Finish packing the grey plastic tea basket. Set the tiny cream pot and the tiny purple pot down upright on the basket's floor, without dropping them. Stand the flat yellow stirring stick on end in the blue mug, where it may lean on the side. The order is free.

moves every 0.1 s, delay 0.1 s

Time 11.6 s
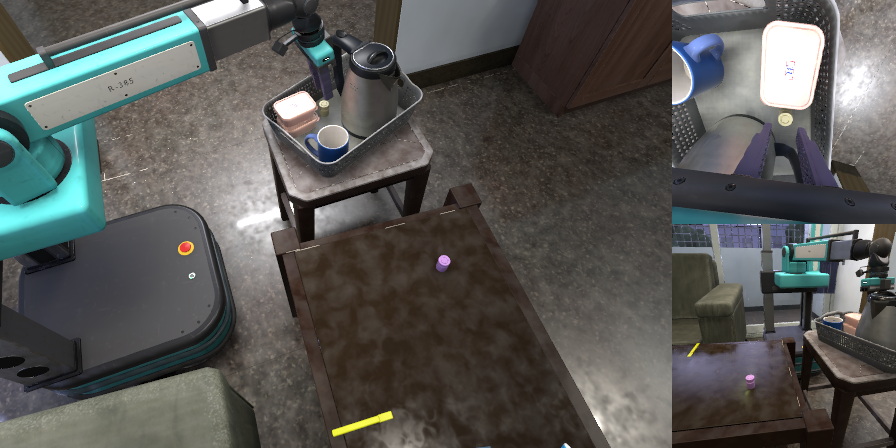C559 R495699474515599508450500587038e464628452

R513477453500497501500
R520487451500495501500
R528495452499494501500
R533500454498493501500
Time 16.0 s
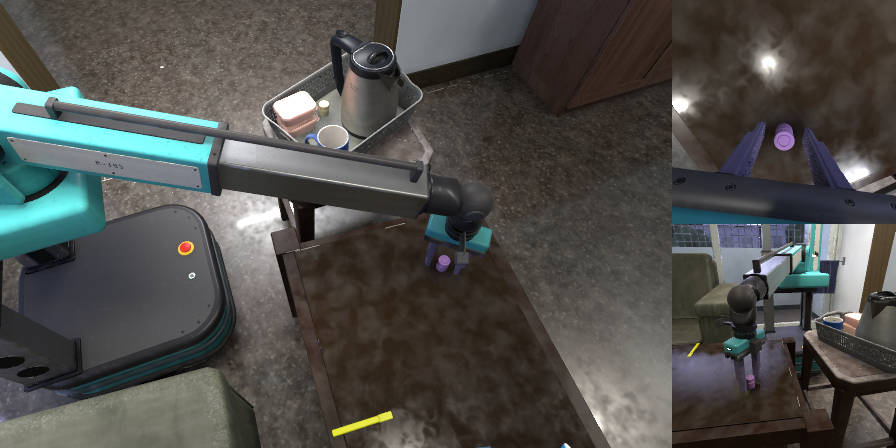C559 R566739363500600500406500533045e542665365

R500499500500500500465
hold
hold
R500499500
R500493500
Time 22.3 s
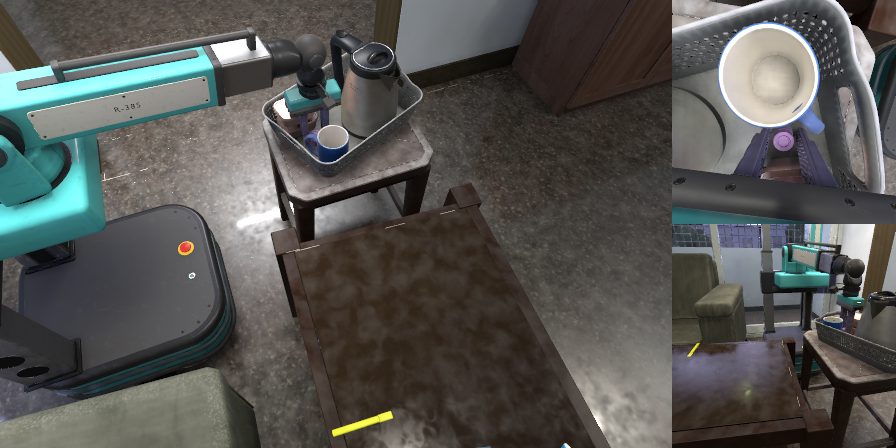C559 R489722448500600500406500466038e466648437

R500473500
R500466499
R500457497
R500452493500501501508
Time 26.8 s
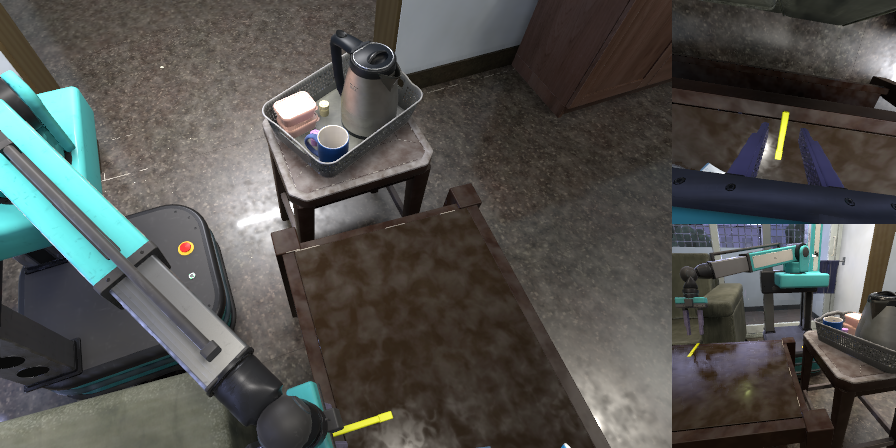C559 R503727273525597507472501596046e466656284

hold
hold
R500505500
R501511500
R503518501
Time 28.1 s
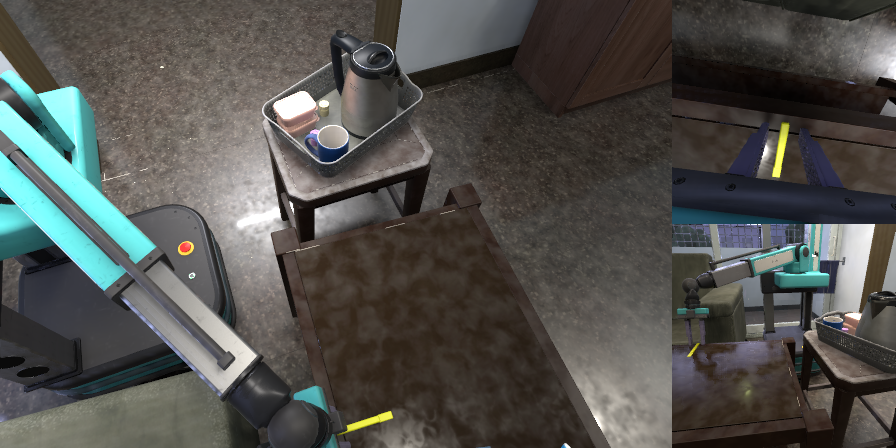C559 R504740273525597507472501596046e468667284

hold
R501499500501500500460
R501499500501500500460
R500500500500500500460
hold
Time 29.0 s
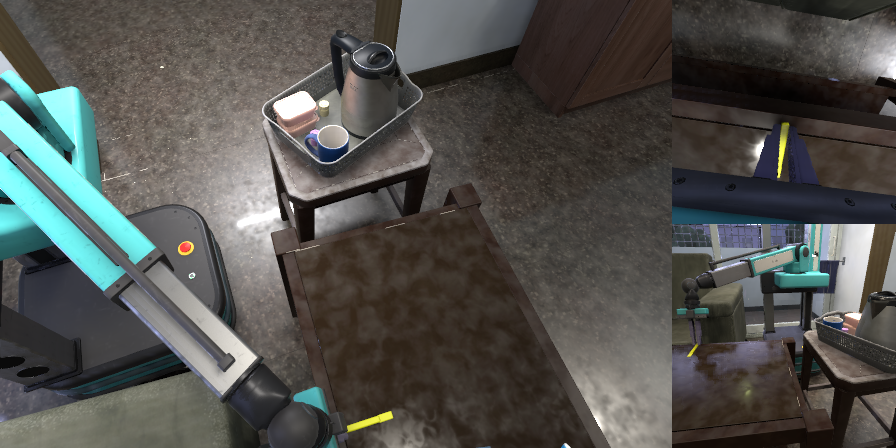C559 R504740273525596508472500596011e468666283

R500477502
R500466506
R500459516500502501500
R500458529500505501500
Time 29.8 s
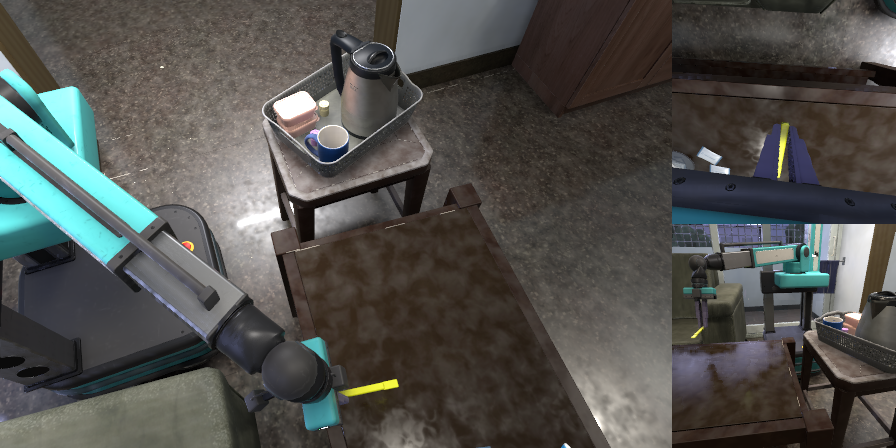C559 R505713291525597503486501599011e466642306

R501476541501519500500
R501478539501519500500
R500479538500519500500
R499480537501519501500
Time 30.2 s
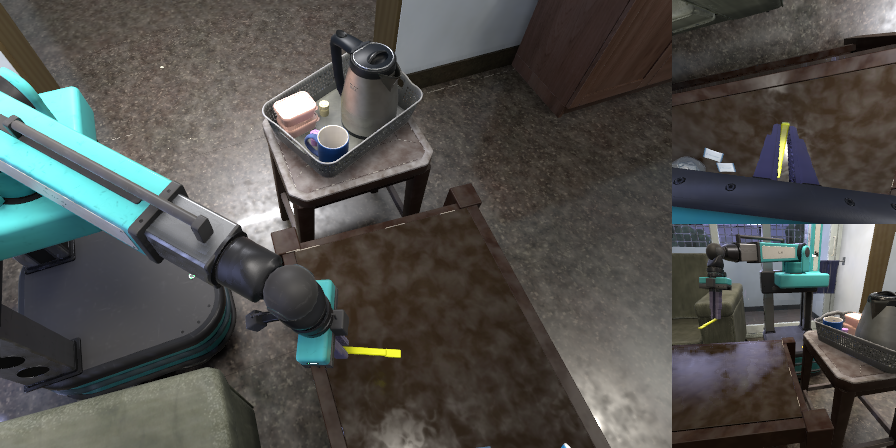C559 R505702308525597496514500599011e465633325

R499480537501519502500
R499481537502518504500
R498482537503518505500
R498483536504518507500
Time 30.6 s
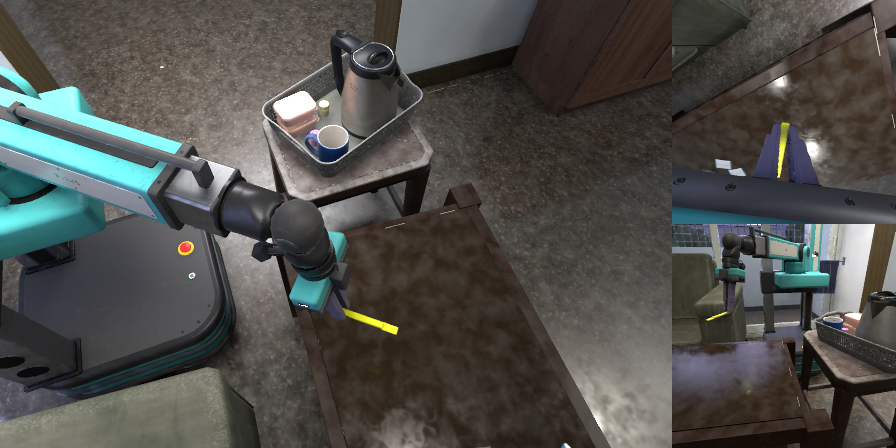C559 R504694324520598491540500592011e468626340

R497483535505517508500
R497483535506516509500
R497484534507515509500
R497485533508515510500
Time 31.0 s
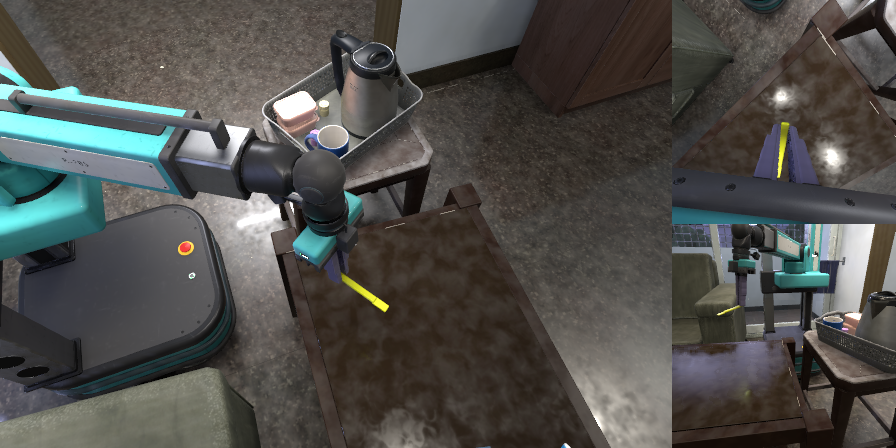C559 R503687339507600495562500579011e476619350

R497486533509515509500
R497485533510515509500
R497485534510514508500
R498485534511514508500
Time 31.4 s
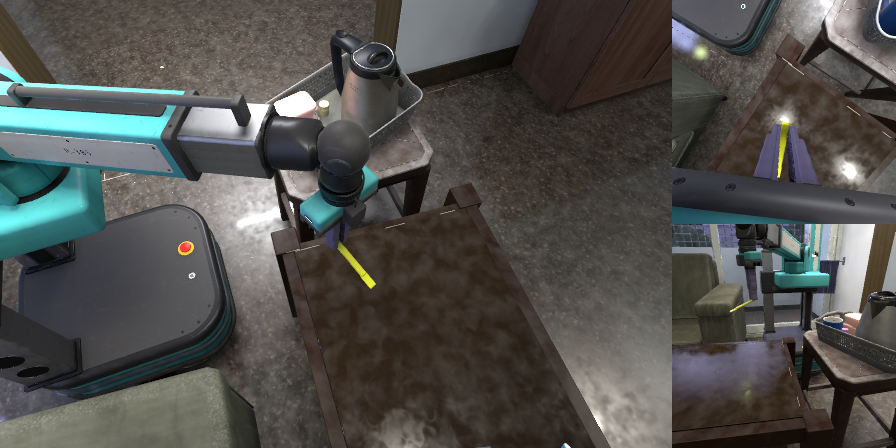C559 R502680353494600507577500563011e483614353

R498485534511515507500
R498485534511515507500
R498485535512515506500
R499485537513514505500
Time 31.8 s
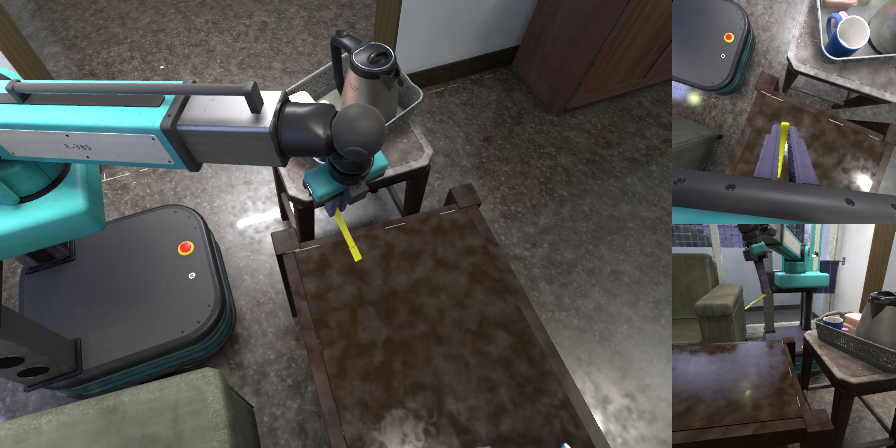C559 R501673369487595527591500542011e486610355

R499485539513513505500
R499484541514512505500
R499483544516511505500
R499483547517510504500
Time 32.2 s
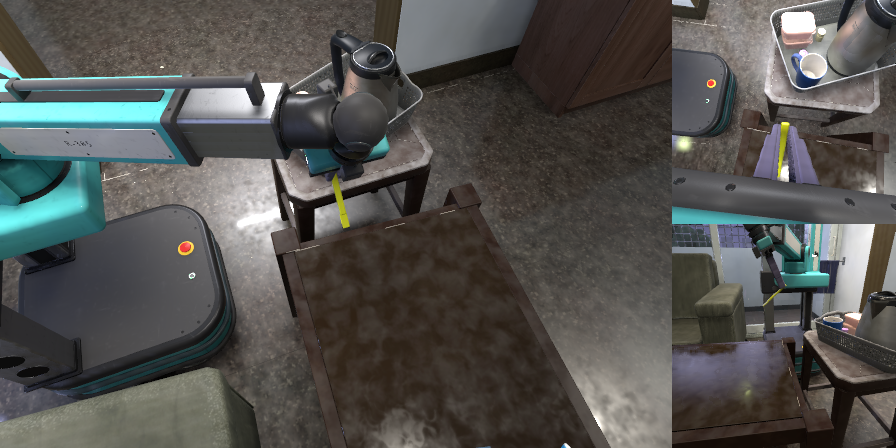C559 R501667385487588545596500527011e486610357

R499484550518508504500
R498484553519505504500
R498486556519502504500
R498489558519501503500
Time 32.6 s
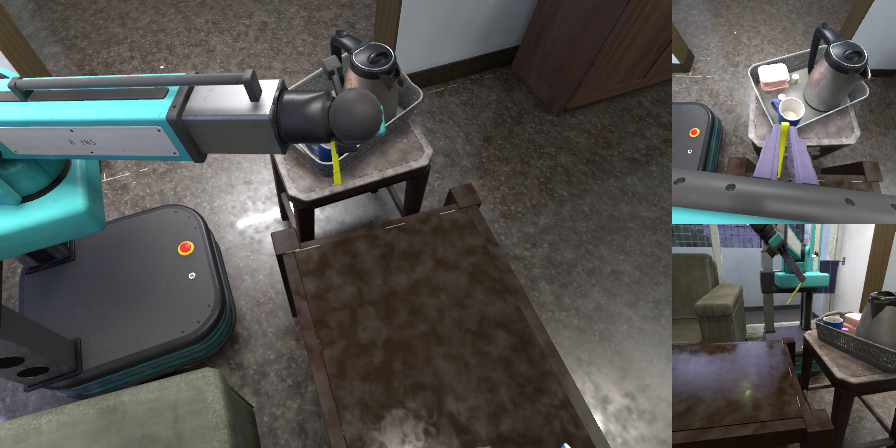C559 R500661406487573567598501518011e485614364

R498495558517500502500
R498503557514500502500
R498510551510500502500
R499517540507500501500
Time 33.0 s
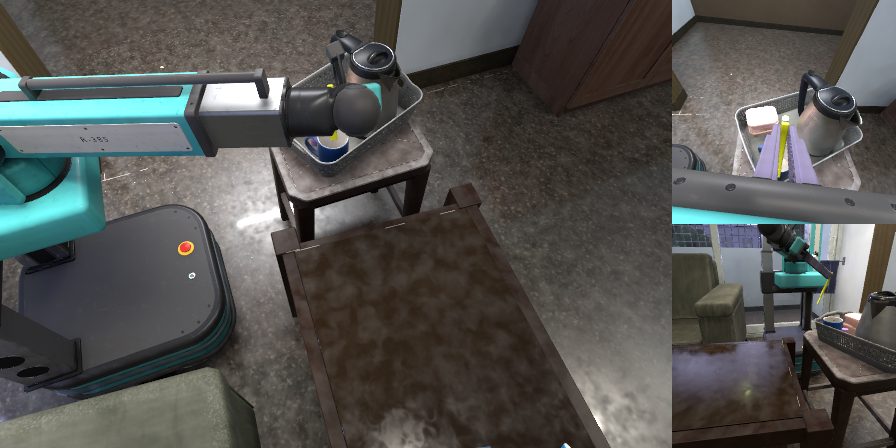C559 R499660433485555582598501518011e485624376

R499520526
R500520514
R500515506
R500507501500500500500
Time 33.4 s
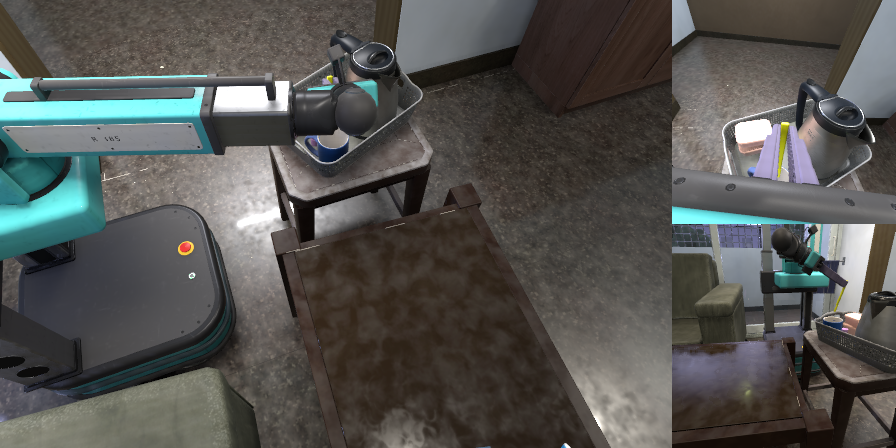C559 R499668441485552584598500518011e485632381

hold
hold
hold
R500507500
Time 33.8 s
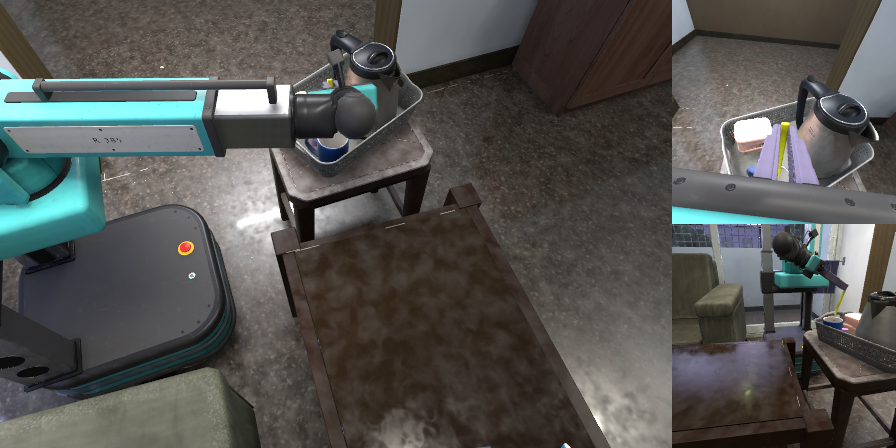C559 R499668440485552584598500518011e485632381

R500516500
R500527501
R500534500
R500538500
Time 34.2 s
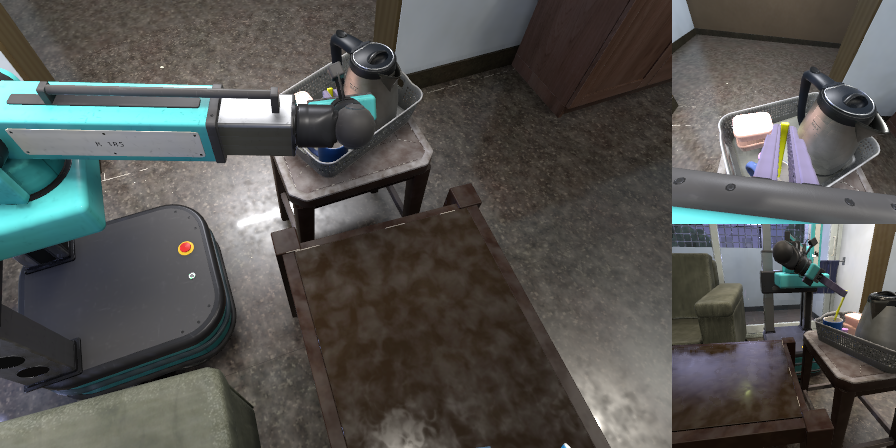C559 R499679441484551584598500518011e485641381

R501538500
R501533500
R500526500
R500517500
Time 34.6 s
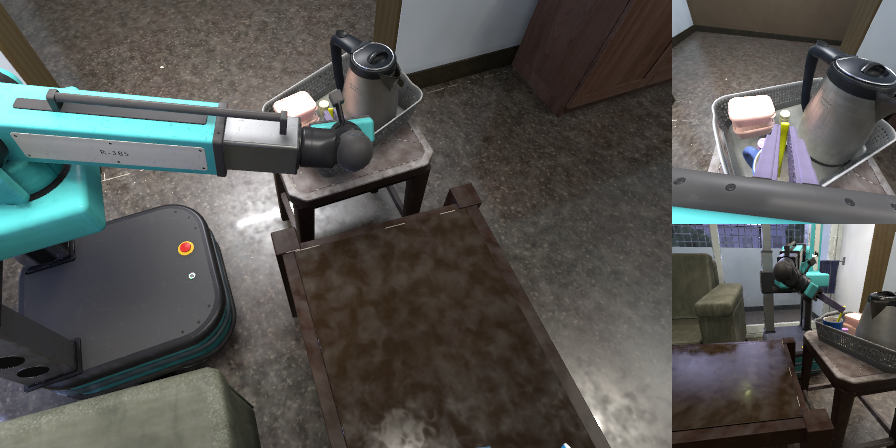C559 R499693441484552584598500518011e486653381

R500511500
hold
hold
hold
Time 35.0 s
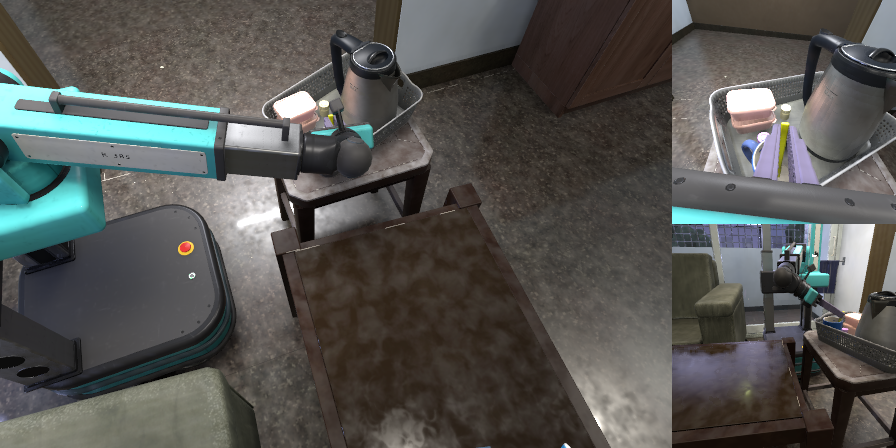C559 R499695441485552584598500518011e486655381

R500500500500500500516
hold
hold
hold
hold
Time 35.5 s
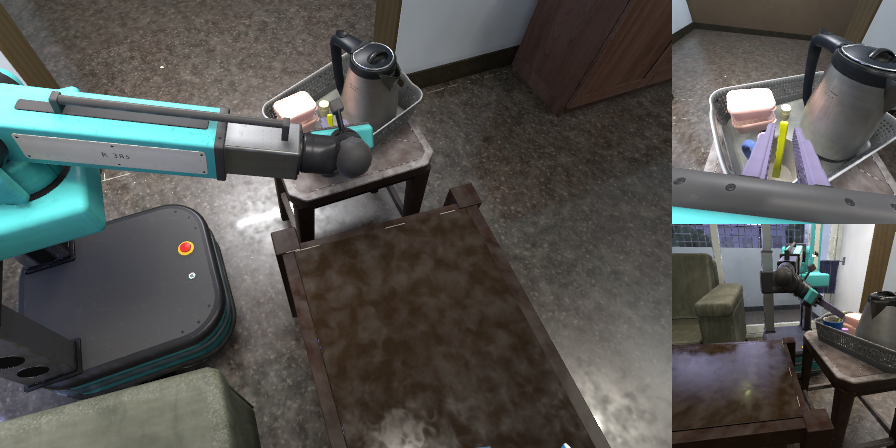C559 R499695441485552584598500518027e486655381

hold
R500497498
R501493494
R502486490
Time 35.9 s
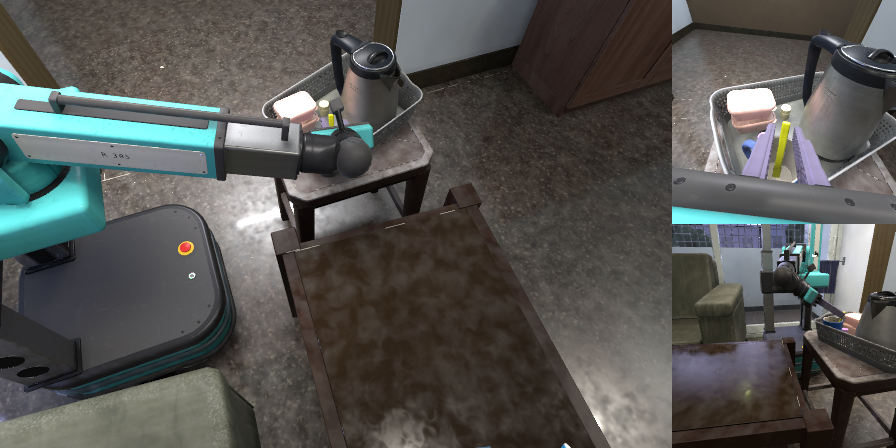C559 R499694440485552584598500518027e486654380

R503480486
R503473483500500500540
R503467480501500500540
R504462480501500500540
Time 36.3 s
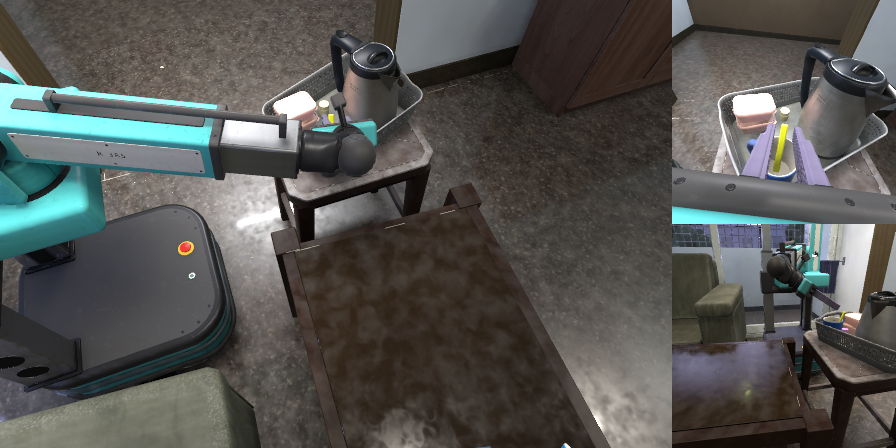C559 R501683432485552584598500518027e486645374

R504460481500500500540
R503461484500500500540
R502464487500500500524
R502470491
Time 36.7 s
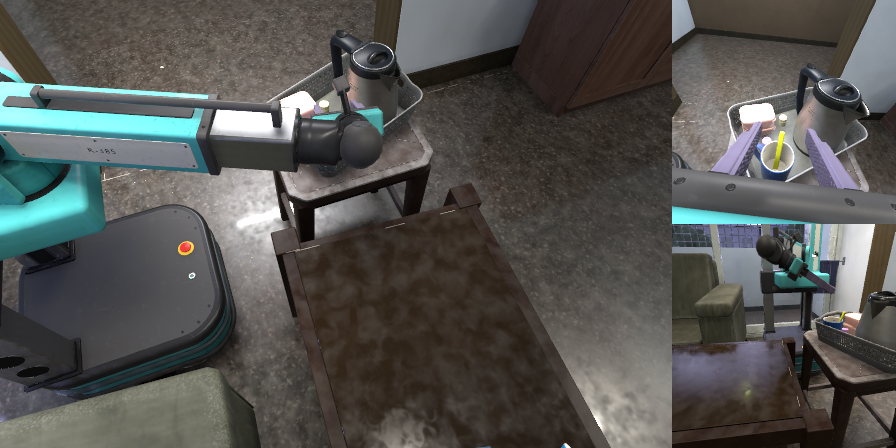C559 R502667425485552584598500518067e487631369

R502478494
R501487497
R500495499
hold
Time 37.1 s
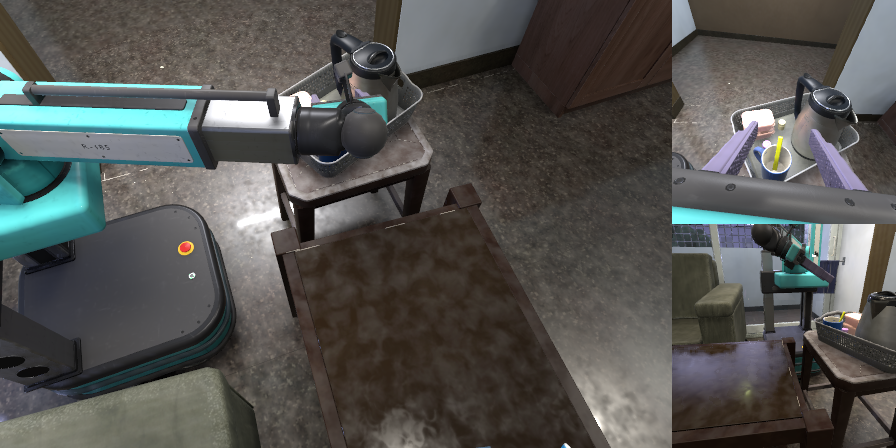C559 R502661424485552584598500518079e488625367

hold
hold
hold
hold
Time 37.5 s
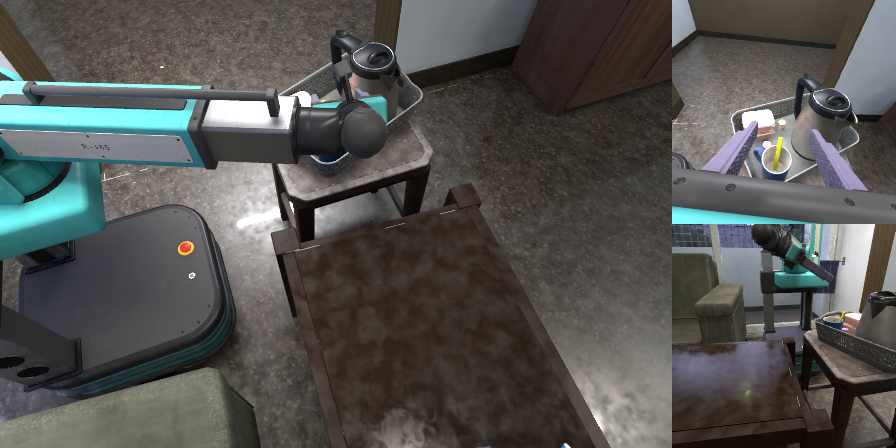C559 R502661424485552584598500518079e488625367

hold
hold
hold
hold
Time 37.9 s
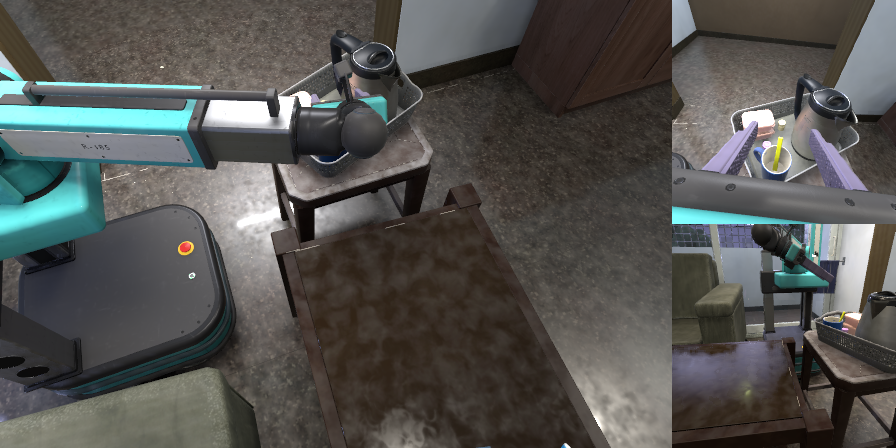C559 R502661424485552584598500518079e488625367

done
